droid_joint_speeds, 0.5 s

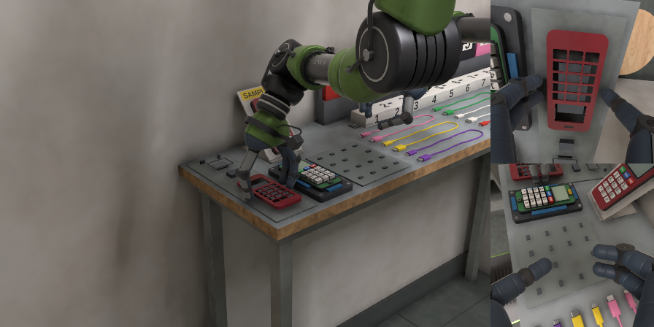R joints 6 -6 87 41 -109 -7, 411 -93 85, 31 65 -70, 95 -27 17, 44, tips 0 -31 129, 12 30 131, -12 30 131. L joints -17 -2 82 -37 -91 -71, 417 184 20, 0 -1 -100, 2 100 -1, 72, tips 0 45 146, 12 -44 147, -12 -44 147. Torso joints 805. Base. Camera -349 811 534, 72 -54 -42, -61 -79 -3

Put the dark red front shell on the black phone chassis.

[0.00, 0.00, 0.00, 0.00, 0.00, 0.00, 0.65, 0.000, 0.000, 0.000, 0.000, 0.000, 0.000, 0.000, 0.000, 0.000, 0.00, 0.00, -0.01, 0.00, 0.01, 0.00, 0.47, 0.000, -0.002, 0.000, 0.000, 0.001, 0.000, 0.000, 0.001, 0.000, 0.000, 0.000, 0.000, 0.000]
